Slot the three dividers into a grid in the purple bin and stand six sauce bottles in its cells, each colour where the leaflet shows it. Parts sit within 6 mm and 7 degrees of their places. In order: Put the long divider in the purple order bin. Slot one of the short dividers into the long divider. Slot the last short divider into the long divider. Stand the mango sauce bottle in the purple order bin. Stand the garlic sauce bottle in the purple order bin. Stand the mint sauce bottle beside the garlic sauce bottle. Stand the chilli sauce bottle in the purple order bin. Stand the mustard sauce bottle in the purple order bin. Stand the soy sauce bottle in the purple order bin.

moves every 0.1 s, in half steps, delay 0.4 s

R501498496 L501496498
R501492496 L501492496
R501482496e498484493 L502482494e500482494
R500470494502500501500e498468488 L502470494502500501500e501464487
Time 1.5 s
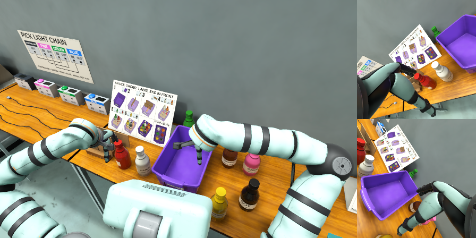C540 R513633364500600500508500600080t513490603i518589604m503590605e584600322 L433645377500600500492500400081t513510603i518411604m503410605e366628328

R501458492e497458486 L500456494e501454487
R500450494e497454486 L500448494e504452491
R501450496e494454487 L501448496e505452493
R503456499e496458490 L503456499e502456494
R502460501e497460492 L502460501e502460494
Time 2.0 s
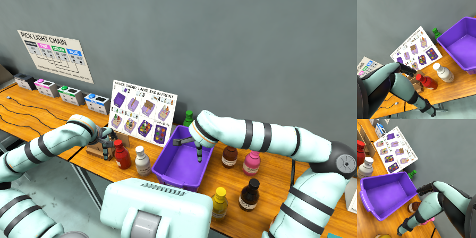C540 R513628363500600500509500600080t513490603i518589604m503590605e583597321 L433640377500600500491500400081t513510603i518411604m503410605e366623326

R502460501e497460492 L500460500e502460494
R501458498e497458492 L501458498e500458494
R501458496e497458492 L501458496e502456494
R501458496e498458493 L501458496e502458494
R501460498e498460495 L503458497e501458496
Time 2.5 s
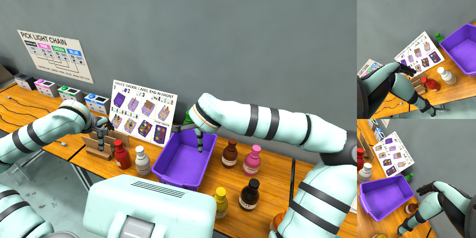C540 R513616363500600500508500600080t513490603i518589604m503590605e582584317 L432628377500600500491500400081t513510603i518411604m503410605e367610324

R503458499e496458494 L503458499e501456496
R502458501e498458495 L500458500e501458496
R502460501e497458497 L500460500e501458496
R501460498e497458497 L503460499e501456496
R501460498500500500500e497458497 L503460497e501456496
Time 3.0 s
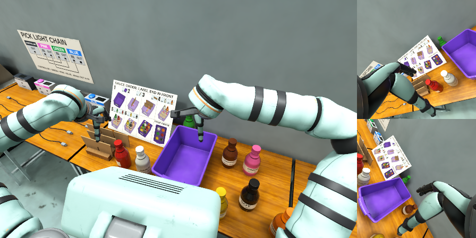C540 R513605363500600500508500600080t513490603i518589604m503590605e582572314 L433616377500600500491500400081t513510603i518411604m503410605e367598322

R503468499e499460497 L501466498500500500500e500460496
R503480499e500472500 L501478498e499470497
Re499488502 Le500486500
hold
hold
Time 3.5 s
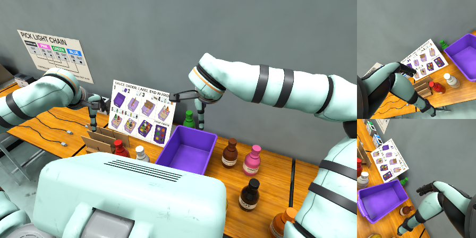C540 R513594363500600500508500600080t513490603i518589604m503590605e581560313 L433606377500600500492500400081t513510603i518411604m503410605e367585321

hold
hold
B500501500
B504506496
B510516489
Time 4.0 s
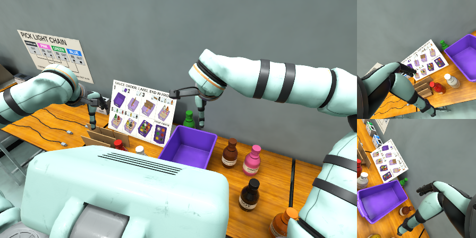C540 R513593364500600500508500600080t513490603i518589604m503590605e581556313 L433605377500600500492500400081t513510603i518411604m503410605e367582320

B516527483
B522536477
B528544472
L487502510 B531549468
B532551466
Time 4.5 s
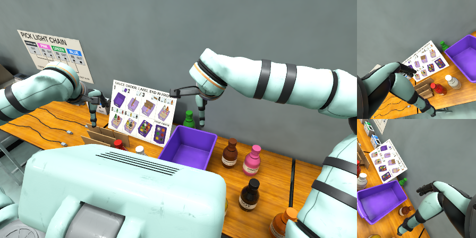C540 R513592365499600501511499599080t513490603i518589604m503590605e579556313 L433604380499600500489500401081t513510603i518411604m503410605e365582324

B533551466
B531548469
B527543472
B522536477
L506494490500500500500 B516527483
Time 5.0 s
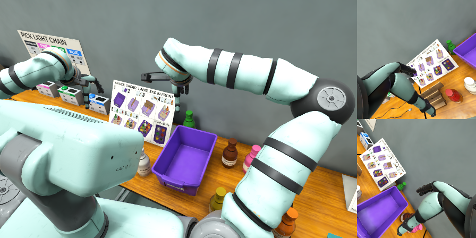C540 R498593382500600500522500598080t513490603i518589604m503590605e561556320 L419605407500600500478500402081t513510603i518411604m503410605e350582355

B509516490
L507492488
hold
hold
hold
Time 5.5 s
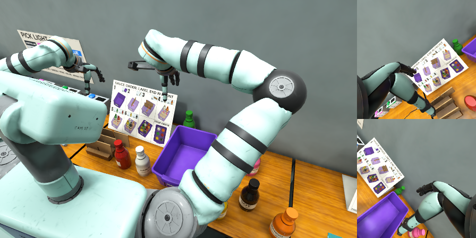C540 R490593395500600500531500595080t513490603i518589604m503590605e546556328 L414605427500600499469499405081t513510603i518411604m503410605e339581384

hold
hold
hold
hold
hold
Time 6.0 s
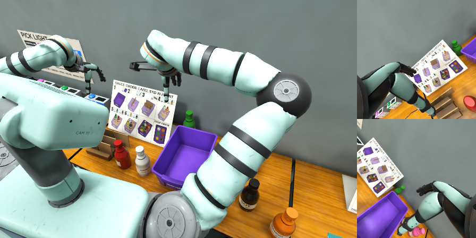C540 R491592393500600501531500595080t513490603i518589604m503590605e545556329 L416604425500600500469500405081t513510603i518411604m503410605e338581385

hold
hold
R497502497499500504500
R490506498496502511500
R483512495493504519500e506506500
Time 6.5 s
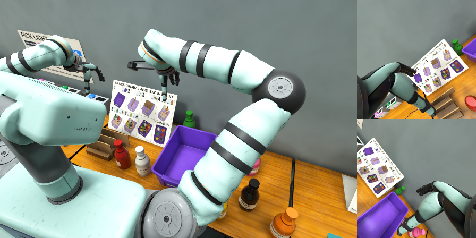C540 R490593394500600500531500595080t513490603i518589604m503590605e545556329 L415604426500600500469500405081t513510603i518411604m503410605e338582385

R477516489491506529500e508506497
R468518483486508540500e512510496
R461518478480512550500e513514499
R453512477476518559500e518518498
R447504477471524568500e520522499
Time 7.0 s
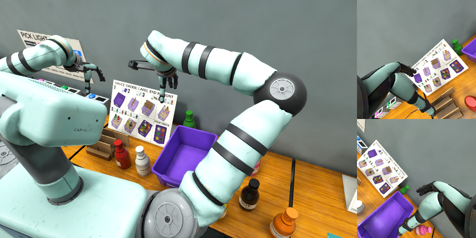C540 R487595393489599496532507594080t513490603i518589604m503590605e545557329 L415605426500600499469499405081t513510603i518411604m503410605e338582385

R444494478465530577500e520524497
R442482483458538584500e523526496
R448464490449546590500e524528494
R459448501439554594500e524528493
R476438518430560599500e525530491
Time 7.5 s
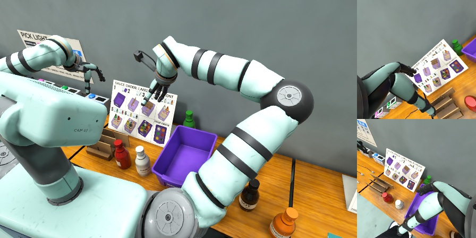C540 R473598388438576483533546582080t513490603i518589604m503590605e549561329 L415604426500600500469500405081t513510603i518411604m503410605e338582385

R498434538422566600500e525532491
R525438555414570603500e526536489
R552450570407572605500e525534486
R580472581402572605500e523532485
R601500583399574604500
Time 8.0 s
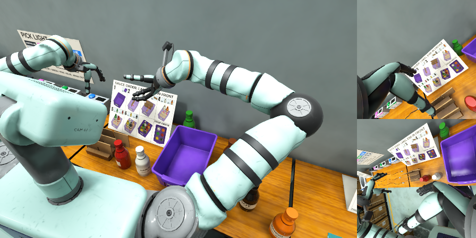C540 R460583391401494508497596529080t513490603i518589604m503590605e555568327 L415604426500600500469500405081t513510603i518411604m503410605e338581385

R613532577397574601500
R619562562400572600500
R617586540401572596500
R611604518404572591500e516524481
R598616496411570583500
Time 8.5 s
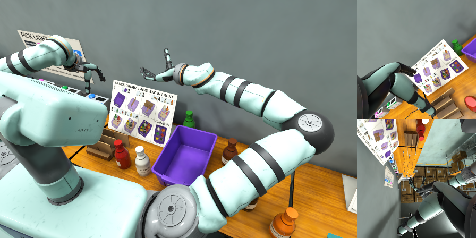C540 R482576415465469588415550484080t513490603i518589604m503590605e561575323 L415604426500600500469500405081t513510603i518411604m503410605e338582385

R585618476416568576500
R568612458421564568500e508514484
R552602445427560559500e508514486
R537590439433554549500e506512490
R526574439441548539500e506510491
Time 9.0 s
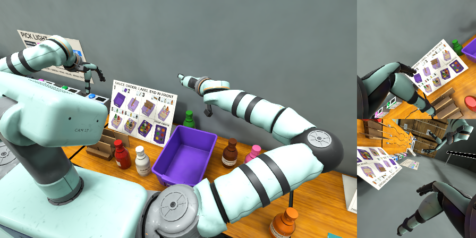C540 R513606421522553582413473541080t513490603i518589604m503590605e566583318 L415604426500600500469500405081t513510603i518411604m503410605e338582385

R516560444451542532500e505510493
R509544450459534527500e501506496
R505530459468524520500e502504494
R503518471480516512500e501504498
R500510485489508506500
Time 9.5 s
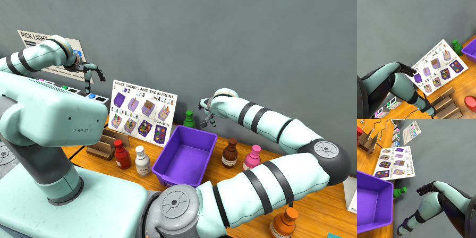C540 R525633405512597522461484591080t513490603i518589604m503590605e569586313 L415604426500600500469500405081t513510603i518411604m503410605e338582385

R498502493
hold
hold
hold
hold
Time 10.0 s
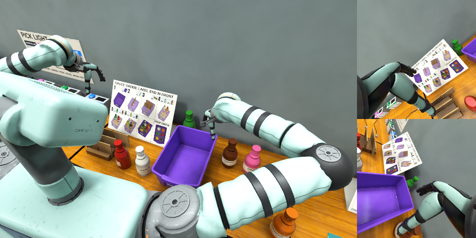C540 R526641397500600500479500598080t513490603i518589604m503590605e569588311 L415604426500600500469500405081t513510603i518411604m503410605e338582385

R499496497
R497494497
hold
R499496497
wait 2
L496508500t500497501i500503501m500503500
L493524506t500492501i500509501m500509500
L486544514500502500500t500488501i500511501m500512500
L481564520t500488500i500512500m500512500
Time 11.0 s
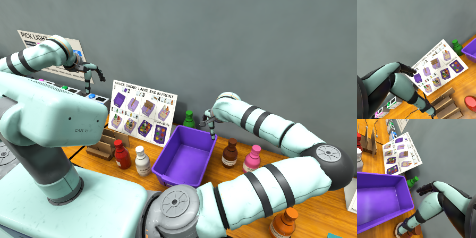C540 R526640397500600500479500598080t513490603i518589604m503590605e569588311 L415604426500600500469500405081t513510603i518411604m503410605e338582385

L476582527500502500500t500489500i500511500m500512500
L476590529t500489500i500511500m500512500
L476594529503504499500t500487500i500511500m500512500
L473594530t500498500i500501500m500502500
L473594530500504500500t500491499i500504499m500502499
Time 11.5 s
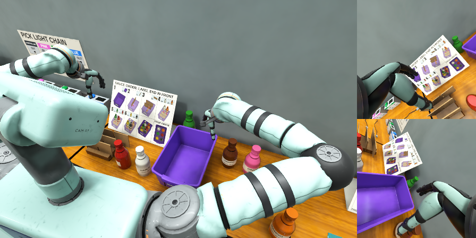C540 R526640396500600500479500598080t513490603i518589604m503590605e569588311 L413614429500600499468499405065t513499605i518423606m503422605e335586384

L476594529t500500499i500503500m500502500
L476594529502502501500t500496500i500505500m500505500
L475594531502504501500t500497500i500504500
L475596531t500494500i500504500m500501500
L476594529503502499500t501483497i500511498m500505499
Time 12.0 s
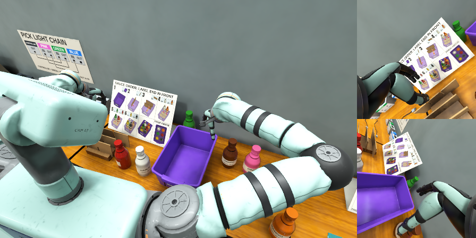C540 R526640397500600500479500598080t513490603i518589604m503590605e569588311 L406641438500600499465499406042t513488605i518433605m504433605e330597383

L477584525503502499500t500499500i500501500m500501500
L480572522500502500500i500498500m500501500
L486552518
L491534512
L496518505
